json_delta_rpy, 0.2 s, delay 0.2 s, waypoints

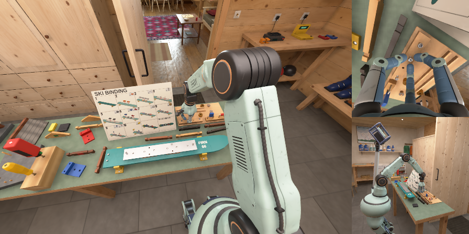R 515 49 44, -1 0 -100, 100 -1 -1, 19, tips 0 -17 147, 15 9 147, -15 9 147. Base. Head -9 52. Camera 47 199 678, 61 -9 -78, -15 -99 0

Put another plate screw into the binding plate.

{"arm": {"position": {"x": 0.0, "y": 0.0, "z": -4.0}, "rotation": {"roll": 0.0, "pitch": -0.2, "yaw": -0.4}, "grip": 0.12, "thumb": {"thumb_x": 0.0, "thumb_y": 2.5, "thumb_z": 0.0}, "index": {"index_x": -2.5, "index_y": -1.4, "index_z": 0.0}, "middle": {"middle_x": 2.5, "middle_y": -1.4, "middle_z": 0.0}}, "base": {"forward": 0.1, "left": 0.0, "turn_left": 0.0}}
